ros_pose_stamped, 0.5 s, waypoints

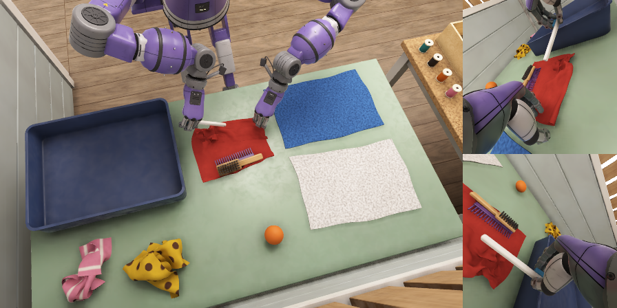R 457 -144 129, -6 -38 -92, 99 -16 0, 16, tips 16 32 124, 21 63 125, 5 63 125, -12 58 122. L 455 117 35, 0 0 -100, -70 71 0, 34, tips 15 -23 125, 21 -72 126, 4 -72 125, -13 -72 122. Base. Camera 955 -135 1040, -36 10 -93, 25 97 1
right_pose: {position: {x: 0.4573, y: -0.1441, z: 0.1294}, orientation: {x: 0.746, y: 0.635, z: -0.152, w: 0.128}}
right_gripper: {position: 0.0156}
right_thumb: {thumb_x: 0.0162, thumb_y: 0.0321, thumb_z: 0.1238}
right_index: {index_x: 0.0208, index_y: 0.0628, index_z: 0.1252}
right_middle: {middle_x: 0.0046, middle_y: 0.0627, middle_z: 0.1248}
right_ring: {ring_x: -0.0124, ring_y: 0.0578, ring_z: 0.1218}
left_pose: {position: {x: 0.4549, y: 0.1174, z: 0.0350}, orientation: {x: -0.380, y: 0.925, z: 0.001, w: 0.001}}
left_gripper: {position: 0.0339}
left_thumb: {thumb_x: 0.0151, thumb_y: -0.0227, thumb_z: 0.1246}
left_index: {index_x: 0.0206, index_y: -0.0716, index_z: 0.1257}
left_middle: {middle_x: 0.0039, middle_y: -0.0715, middle_z: 0.1253}
left_ring: {ring_x: -0.0126, ring_y: -0.0718, ring_z: 0.1216}
base: {forward: 0.0000, left: 0.0000, turn_left: 0.000}

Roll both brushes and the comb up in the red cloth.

right_pose: {position: {x: 0.5247, y: -0.0974, z: 0.0984}, orientation: {x: 0.707, y: 0.705, z: -0.040, w: 0.042}}
right_gripper: {position: 0.0009}
right_thumb: {thumb_x: 0.0182, thumb_y: 0.0555, thumb_z: 0.1153}
right_index: {index_x: 0.0202, index_y: 0.0457, index_z: 0.1193}
right_middle: {middle_x: 0.0049, middle_y: 0.0541, middle_z: 0.1212}
left_pose: {position: {x: 0.4410, y: 0.1261, z: 0.0672}, orientation: {x: -0.399, y: 0.917, z: -0.001, w: -0.002}}
left_gripper: {position: 0.0333}
left_thumb: {thumb_x: 0.0153, thumb_y: -0.0223, thumb_z: 0.1246}
left_index: {index_x: 0.0206, index_y: -0.0712, index_z: 0.1258}
left_middle: {middle_x: 0.0039, middle_y: -0.0714, middle_z: 0.1253}
left_ring: {ring_x: -0.0125, ring_y: -0.0718, ring_z: 0.1216}
base: {forward: 0.0002, left: 0.0000, turn_left: 0.000}
